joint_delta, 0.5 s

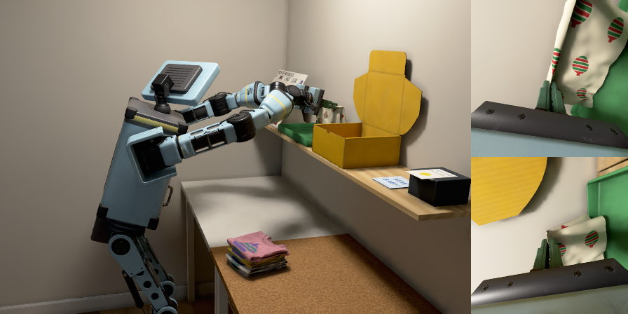R joints 125 7 -84 45 -135 46 141, 802 -76 1360, 97 9 -22, -22 -1 -98, 3. L joints 127 5 -89 48 42 -53 -28, 790 74 1359, 97 2 -22, -22 -4 -97, 3. Torso joints 471. Base. Camera 24 -1910 1636, 18 95 -25, 98 -18 1

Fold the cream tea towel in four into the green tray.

R503508511518548548468497 L513506489515569467478502 B500500500
